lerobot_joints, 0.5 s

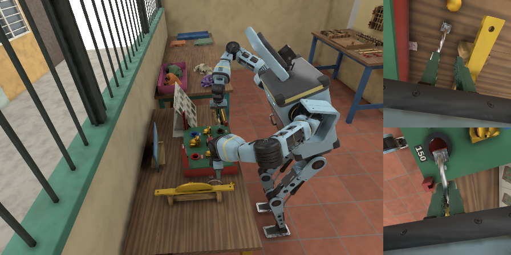R joints -34 138 41 122 -80 58 -19, 408 -235 177, -1 -1 -100, 100 -7 -1, 7. L joints 122 45 -121 106 -89 66 57, 472 243 119, -1 0 -100, 3 100 0, 26. Torso joints 447. Base. Camera 565 1115 1065, 2 -81 -58, -100 3 -8
{"right_j1.pos": -34.4, "right_j2.pos": 137.8, "right_j3.pos": 40.9, "right_j4.pos": 122.3, "right_j5.pos": -79.8, "right_j6.pos": 57.6, "right_j7.pos": -19.5, "right_grip.pos": 7, "left_j1.pos": 122.3, "left_j2.pos": 44.6, "left_j3.pos": -120.7, "left_j4.pos": 105.9, "left_j5.pos": -88.7, "left_j6.pos": 66.0, "left_j7.pos": 57.1, "left_grip.pos": 24, "t1.pos": 446.6, "forward.pos": 0.0, "left.pos": 0.0, "turn_left.pos": 0.0}

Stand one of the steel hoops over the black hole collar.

{"right_j1.pos": -48.0, "right_j2.pos": 141.2, "right_j3.pos": 52.6, "right_j4.pos": 121.6, "right_j5.pos": -88.5, "right_j6.pos": 61.6, "right_j7.pos": -12.2, "right_grip.pos": 0, "left_j1.pos": 118.1, "left_j2.pos": 40.2, "left_j3.pos": -121.4, "left_j4.pos": 101.2, "left_j5.pos": -90.3, "left_j6.pos": 62.7, "left_j7.pos": 48.9, "left_grip.pos": 24, "t1.pos": 447.6, "forward.pos": 0.0, "left.pos": -0.2, "turn_left.pos": 0.0}
